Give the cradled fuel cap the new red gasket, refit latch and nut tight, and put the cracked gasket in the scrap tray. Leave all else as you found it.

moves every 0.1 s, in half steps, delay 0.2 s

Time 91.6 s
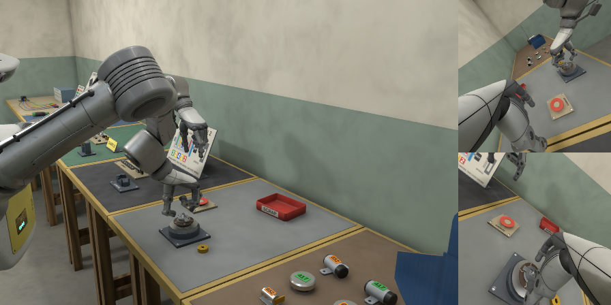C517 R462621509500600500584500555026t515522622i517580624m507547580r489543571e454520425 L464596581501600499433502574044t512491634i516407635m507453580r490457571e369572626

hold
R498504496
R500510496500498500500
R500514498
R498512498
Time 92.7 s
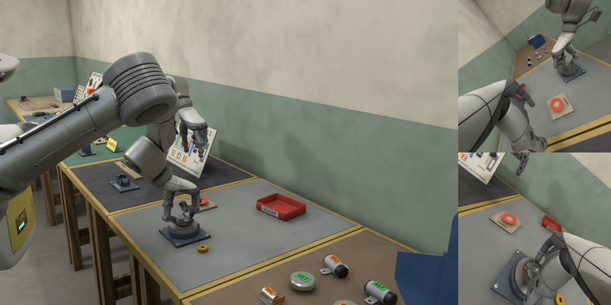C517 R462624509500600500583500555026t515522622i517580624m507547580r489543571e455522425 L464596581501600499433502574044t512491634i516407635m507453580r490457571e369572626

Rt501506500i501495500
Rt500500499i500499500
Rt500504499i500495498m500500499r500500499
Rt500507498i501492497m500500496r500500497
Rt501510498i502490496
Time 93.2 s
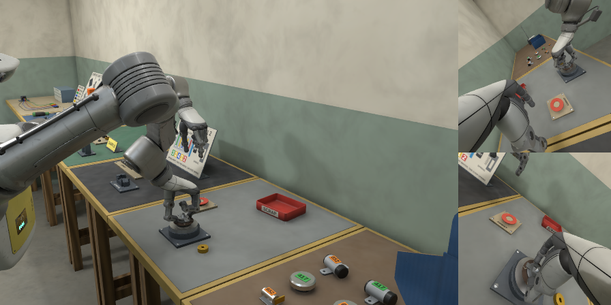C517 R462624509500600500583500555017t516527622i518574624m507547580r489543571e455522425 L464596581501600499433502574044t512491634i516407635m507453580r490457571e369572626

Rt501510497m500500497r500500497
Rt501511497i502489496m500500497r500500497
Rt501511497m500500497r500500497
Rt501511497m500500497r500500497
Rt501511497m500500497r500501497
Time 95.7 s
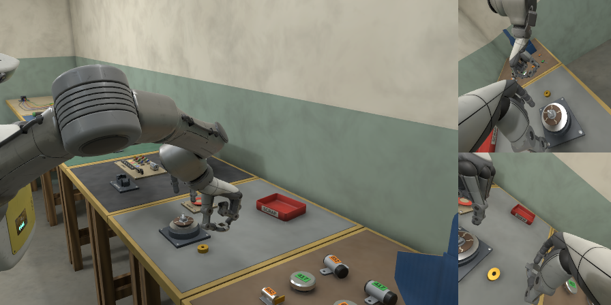C517 R491613473500600500583500556017t516527623i518573624m507548568r489547560e449524383 L462610513501600499433501574044t512491634i516407635m507453580r490457571e408588607

L496518485
hold
hold
hold
hold
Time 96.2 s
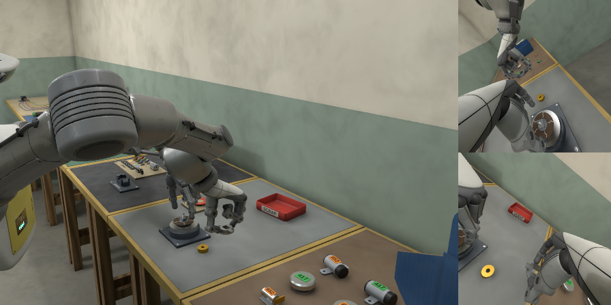C517 R492613472500600500583500555017t516527623i518573624m507548568r489547560e448524382 L462616508501600499433502574044t512491634i516407635m507453580r490457571e410592604

hold
L500498502
R496498502 L500500504
hold
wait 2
L498510498
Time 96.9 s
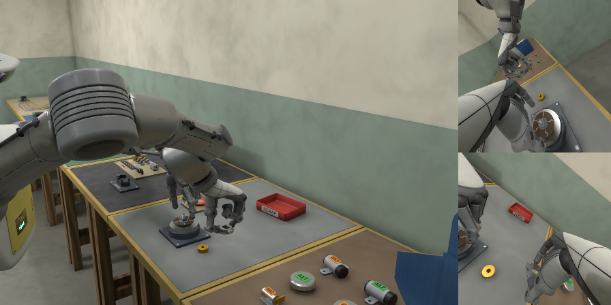C517 R492613472500600500583500555017t516527623i518573624m507548568r489547560e448524382 L462616508501600499433502574044t512491634i516407635m507453580r490457571e409593604

L498524496
L498526498
L498522500
L496518500
L496516498
L498508498
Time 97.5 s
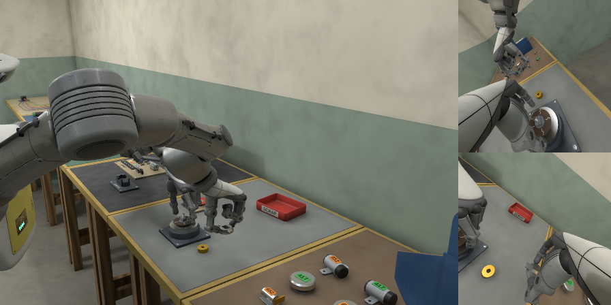C517 R492613472500600500583500555017t516527623i518573624m507548568r489547560e448524382 L462622508501600499433502574044t512491634i516407635m507453580r490457571e408597604

hold
hold
Lt500498500i500504500
Lt501494500i500507500
Lt501491500i500510500
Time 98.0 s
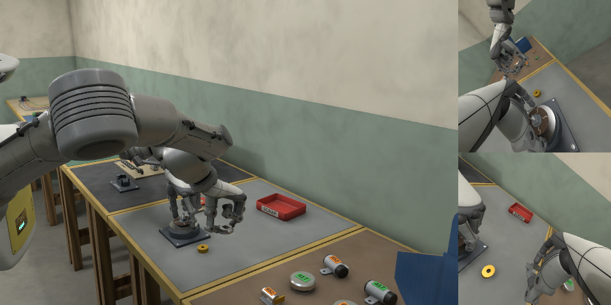C517 R492613472500600500583500555017t516527623i518573624m507548568r489547560e448524382 L462623508501600499433502574044t512491634i516408635m507453580r490457571e408598604

Rt503511496i501490496 Lt502490500i500510500
Lt500496500i500505500
Lt499501500i500502500
Lt500497500i501506499m500500497r500499498
Lt500495499i501507499r500500497
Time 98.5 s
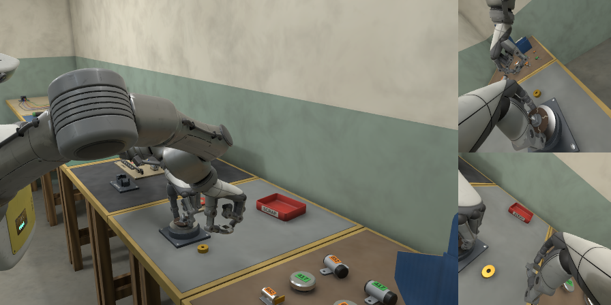C517 R492613472500600500583500555017t516527622i518574624m507548568r489547560e448524382 L462623508501600499433502574034t513485634i516416636m507453580r490457571e408598604

Lt500492499i501508499m500500496r500500497
Lt500492499m500500497r500500497
Lt500492499m500500497r500500497
Lt500493499m500500497r500500497
Lt500493499m500500497r500500497
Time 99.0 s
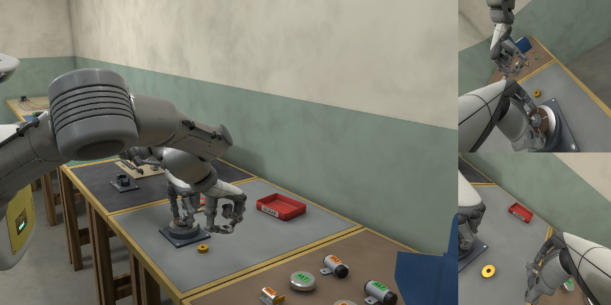C517 R492613472500600500583500555017t516527622i518574624m507548568r489547560e448524382 L462623508501600499433502574033t513484634i516418635m507453575r490456567e408598604

L498494500
L498488500t500493500m500500497r500499498
L498478500
L498466500
L508458505t500492499m500499499r499499499
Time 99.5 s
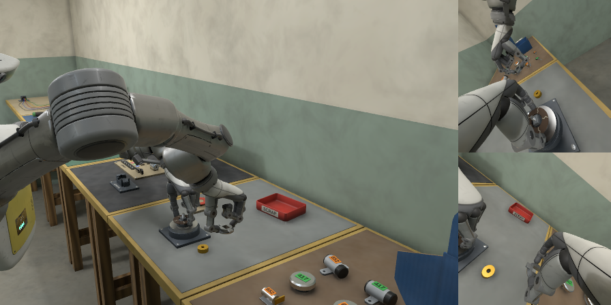C517 R492613472500600500583500555017t516527622i518574624m507548568r489547560e448524382 L462621508501600499433502574033t513485634i517418635m507453571r490456563e408596604

L525454513500496500500
L551462528500490500500
L576480541500484500500
L593496551502480500500
L597500553502480500500
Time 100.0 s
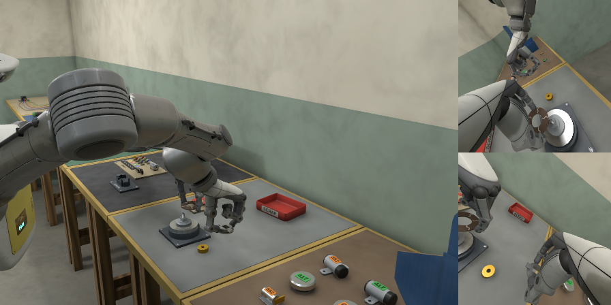C517 R492613472500600500583500555017t516527622i518574624m507548568r489547560e448524382 L472613513501600499428502570033t513484634i517418635m507452570r489455562e411589604

L599500553502480500500
L599502551500480498500
L597502551500480498500
L597502551502480498500
L599500551502480498500
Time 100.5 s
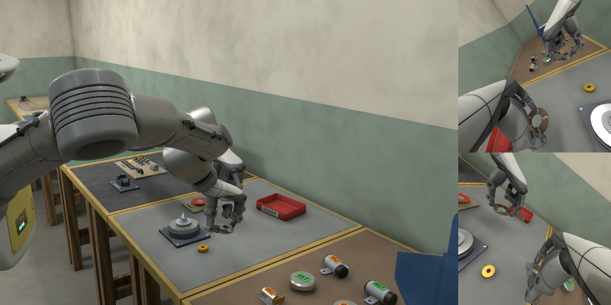C517 R492613472500600500583500555017t516527622i518574624m507548568r489547560e448524382 L498613527499600499417500556033t513484634i517418635m507452570r489455562e416588599

L599500551502480496500
L597502551502478496500
L595504551502478498500
L585510546500482498500
L568522536500486498500
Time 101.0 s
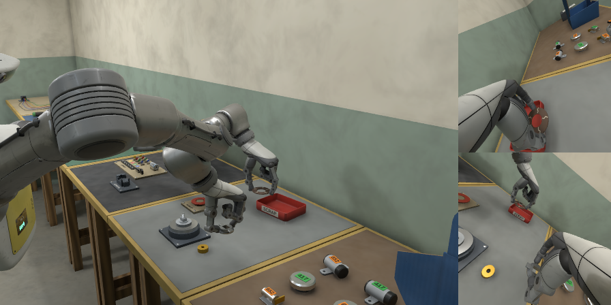C517 R492613472500600500583500555017t516527622i518574624m507548568r489547560e448524382 L524614540499600500408499540033t513484634i517418635m507452570r489455562e425585589

L546530525502490496500
L521530512e510510483
L506522505e503510492
L498510500e502504496
hold
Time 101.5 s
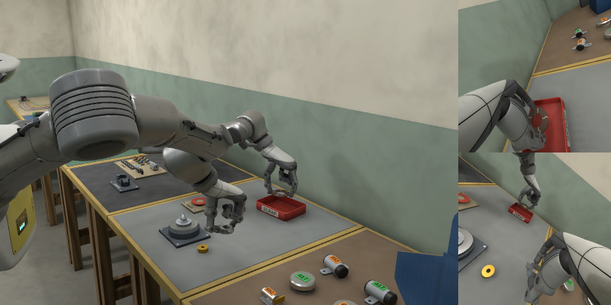C517 R492613472500600500583500555017t516527622i518574624m507548568r489547560e448524382 L535620546500600500406500533033t513484634i517418635m507452570r489455562e429586583

hold
L498498500
L500506502
R498498500 L503518506
L503528506
L502532504
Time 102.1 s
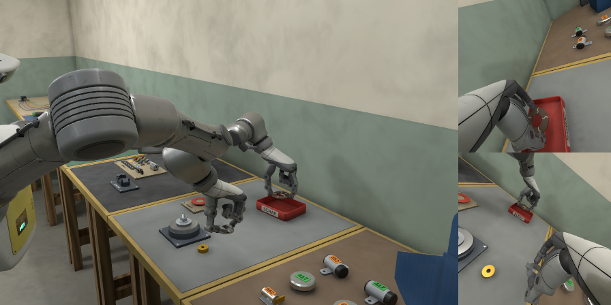C517 R492613472500600500583500555017t516527622i518574624m507548568r489547560e448524382 L535622546500600500406500533033t513484634i517418635m507452570r489455562e429587583

L498532502
L498528500
L498520500t501497500i500504500
Lt500501500i500501500
L496498500500502500500i500499500
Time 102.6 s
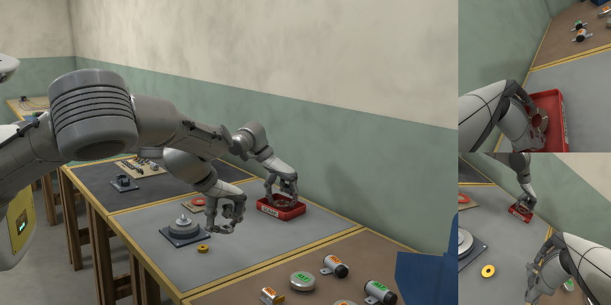C517 R492613472500600500583500555017t516527622i518574624m507548568r489547560e448524382 L536630547500600500406500533033t513484634i517418635m507452570r489455562e428591582

L496496498
Lt500501500i500499500
L498498500i500499500
Lt499505500i500495500
Lt499506500i500492500m500501505r500501504
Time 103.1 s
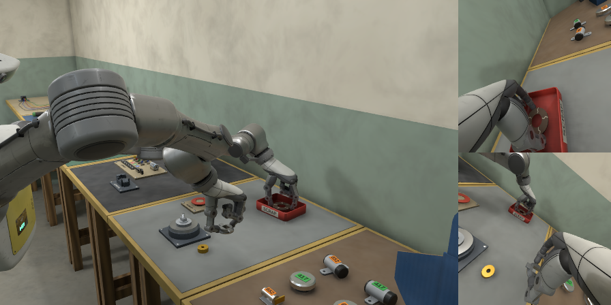C517 R492613472500600500583500555017t516527622i518574624m507548568r489547560e448524382 L536631547500600500406500534036t513487634i516416635m507452570r489455562e429591582

L498488500t499504500i500493500m500501507r500501506
L496472500t500501500m500501508r501502507
L492450501m500500505r501501505
L484432502m500500503
L457438505
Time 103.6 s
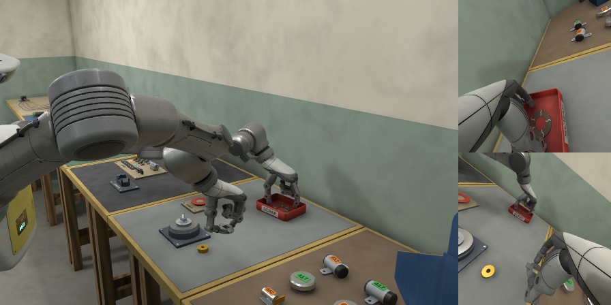C517 R492613472500600500583500555017t516527622i518574624m507548568r489547560e448524382 L536627547500600500406500534045t512492634i516408635m507453578r489456569e429589583

L422462512m500500501r500500501
L395486519498498500500e432510583
L385496521
L383498519498498502500
L383500517500498502500
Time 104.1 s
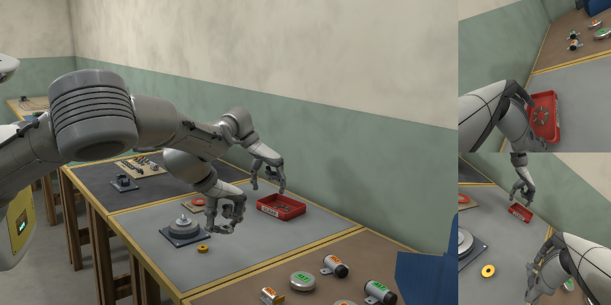C517 R492613472500600500583500555017t516527622i518574624m507548568r489547560e448524382 L519617549502600500406501533044t512491634i516408635m507453580r490457571e416587599

L386498515500498502500
L385498517
L385500517498498502500
L388500516
L402508513
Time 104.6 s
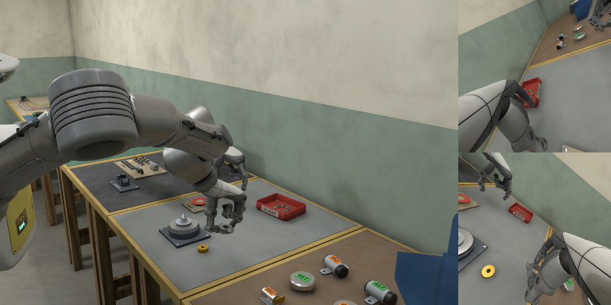C517 R492613472500600500583500555017t516527622i518574624m507548568r489547560e448524382 L490616554502600500405502532044t512491634i516408635m507453580r490457571e394588616

L424524510
L451534507
L478532502
L492522499
hold
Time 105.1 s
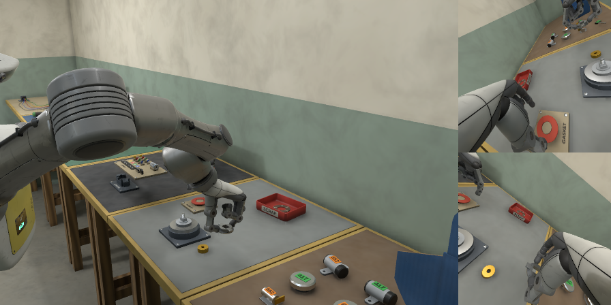C517 R492613472500600500583500555017t516527622i518574624m507548568r489547560e448524382 L471621557502600499405502531044t512491634i516408635m507453580r490457571e379589622

hold
hold
L500510498
L500522498
L500524498500498500500
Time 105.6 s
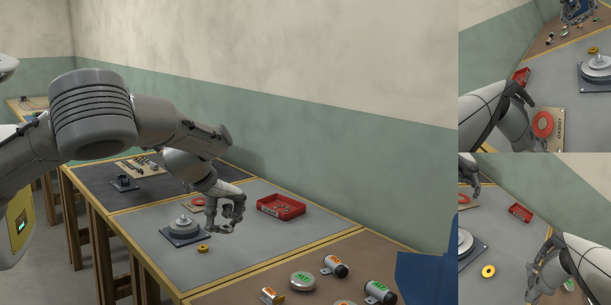C517 R492613472500600500583500555017t516527622i518574624m507548568r489547560e448524382 L470624557501600499405502531044t512491634i516408635m507453580r490457571e379590622

L498518498
L498514498
L498514498
hold
L498502498
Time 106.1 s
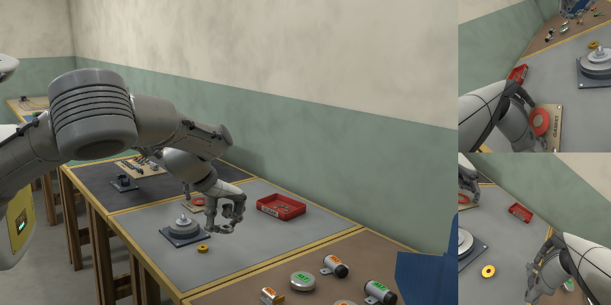C517 R492613472500600500583500555017t516527622i518574624m507548568r489547560e448524382 L471630557501600499405501530044t512491634i516408635m507453580r490457571e379594622

hold
Lt500498500i500503500
Lt501494500i500507500
Lt502491500i500510500
Lt502490500i500510500
Lt502490500i500505500
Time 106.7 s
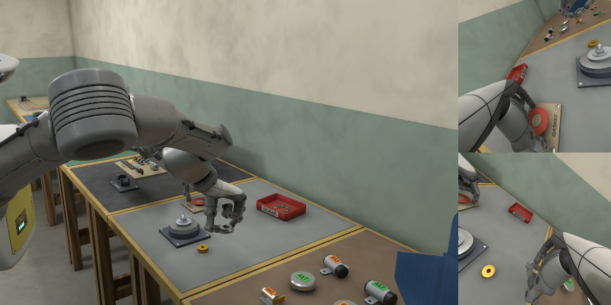C517 R492613472500600500583500555017t516527622i518574624m507548568r489547560e448524382 L471630557501600499405501530037t512487634i516415635m507453580r490457571e379594622

Lt499501500i500502500
Lt500497500i501506499m500500498r500500498
Lt500497500i501508499m500500496r500500497
Lt500493500i501509499r500500497
Lt500493499m500500497r500500497
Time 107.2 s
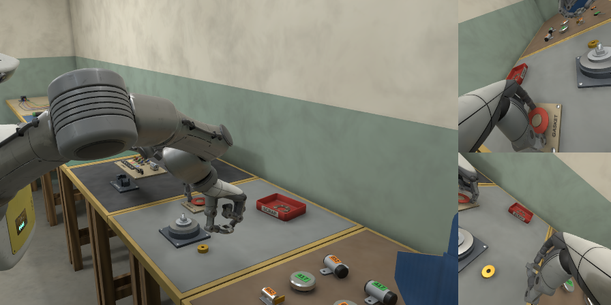C517 R492613472500600500583500555017t516527622i518574624m507548568r489547560e448524382 L471630557501600499405501530033t513485634i517418635m507453578r490457569e379594622

Lt500493499i500507499m500500497r500500497
Lt500493499m500500497r500500497
Lt500493499m500500497r500500497
L498494500t500493500m500500497r500499497
L498488500
L498476498t500493500m500499498
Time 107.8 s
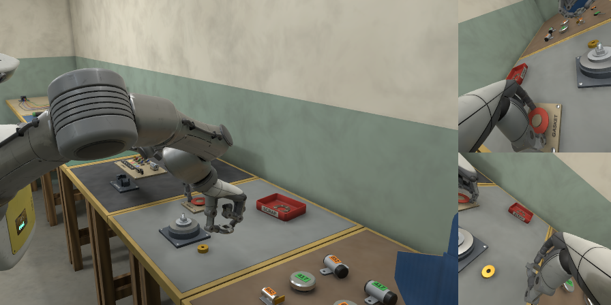C517 R492613472500600500583500555017t516527622i518574624m507548568r489547560e448524382 L471630557501600499405501530033t513485634i516419635m507453572r490456564e379594622

L498464498t500492499r499499499e508478501
L497452492500502500500e512468501
L496440479500504500500
L491444455500512500500
L486458424500524500500t500493499r500499500
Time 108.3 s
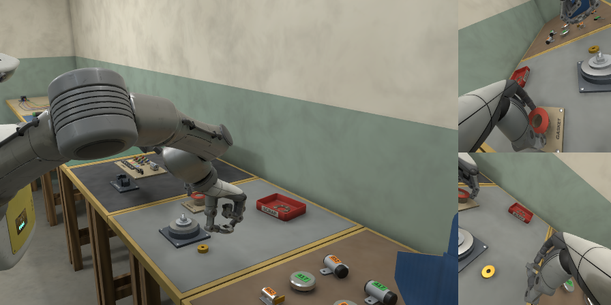C517 R492613472500600500583500555017t516527622i518574624m507548568r489547560e448525382 L470622556501600499405502531033t513485634i516419635m507452570r489455562e381588622

L483474401502532500500t500493499
L482482391500534500500t500493499
L480484391500534500500t500492500
L480484391500534500500t500492500
L481484397498532500500t500492500
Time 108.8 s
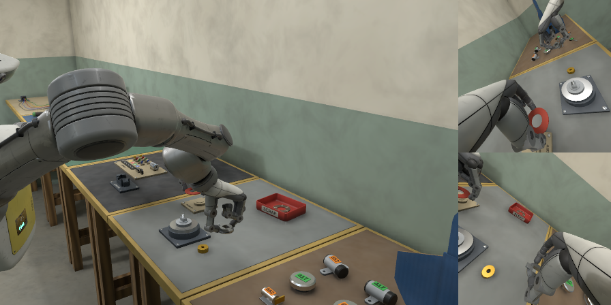C517 R492613472500600500583500555017t516527622i518574624m507548568r489547560e448525382 L467614534502600500415501552034t513485634i516419635m507452570r489454562e395587615

L482486405498530500500t500492499
R498498500 L485496422498524500500t500493499
L490510447500516500500t500493499
L493520469500510500500t500493499
L495524487t500492499
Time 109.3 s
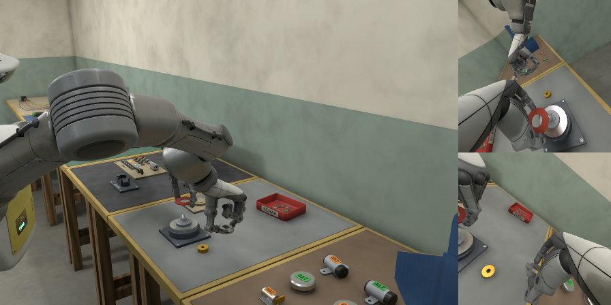C517 R492613472500600500583500555017t516527622i518574624m507548568r489547560e448524382 L463612510501600499431501572034t513485634i516419635m507452570r489454562e410588605

L496520498t500492499
L498510502498500500500t500493500
Lt500493500
Lt500492499
Lt500492499
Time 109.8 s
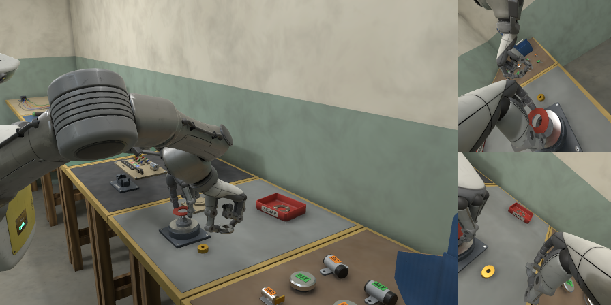C517 R492613472500600500583500555017t516527622i518574624m507548568r489547560e448524382 L462616508501600499433502574034t513485634i516419635m507452570r489454562e410592604

L498504500t500492499
L498514500t499493499
L498522500t499493499
L498524500t499493499
L498520500t499492500
